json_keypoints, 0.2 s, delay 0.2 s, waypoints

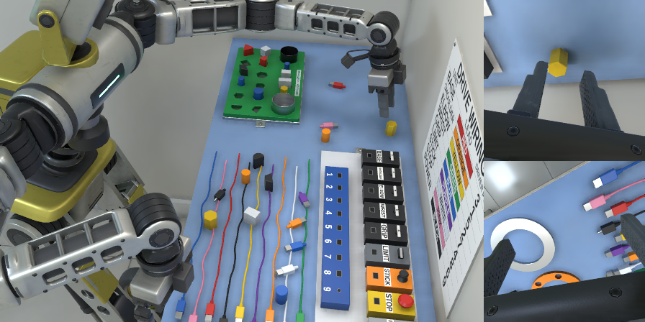R 381 -315 982, 0 0 -100, 0 100 0, 110. L 604 403 921, 22 -2 -98, 10 99 0, 35. Base. Camera 680 -759 1800, -26 68 -69, 93 36 0
{"right": {"points": [380.6, -315.2, 1101.5, 380.6, -380.3, 981.6, 380.5, -250.3, 981.4]}, "left": {"points": [578.5, 405.3, 1038.0, 607.2, 430.2, 921.0, 601.6, 375.9, 920.8]}, "base": [0.0, 0.0, 0.000]}

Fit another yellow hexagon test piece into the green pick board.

{"right": {"points": [379.7, -316.1, 1101.7, 379.7, -381.1, 981.7, 379.6, -251.1, 981.7]}, "left": {"points": [595.8, 397.0, 1025.4, 626.6, 422.6, 909.1, 622.9, 368.2, 908.9]}}
